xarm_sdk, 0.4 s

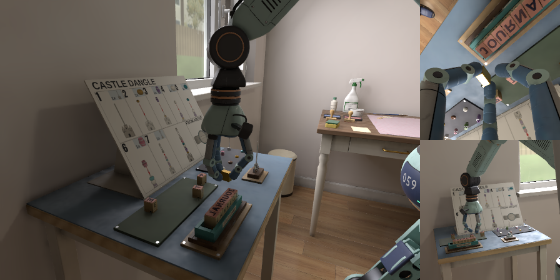R 531 93 78, 0 0 -100, 100 -7 0, 22, tips 0 -21 146, 14 8 145, -17 10 146. Camera 512 582 296, 10 -95 -28, -99 -10 1
arm.set_servo_cartesian([531.2, 93.4, 78.0, -179.9, -0.1, 85.9])
arm.set_gripper_position(130)
arm.move_thumb(0.0, -20.5, 145.8)
arm.move_index(14.2, 8.1, 144.7)
arm.move_middle(-17.2, 9.7, 145.8)

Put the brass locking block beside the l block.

arm.set_servo_cartesian([550.0, 195.8, 78.2, -179.9, -0.4, 96.3])
arm.set_gripper_position(109)
arm.move_thumb(0.0, -19.0, 145.4)
arm.move_index(13.7, 8.0, 144.5)
arm.move_middle(-15.6, 6.4, 144.8)
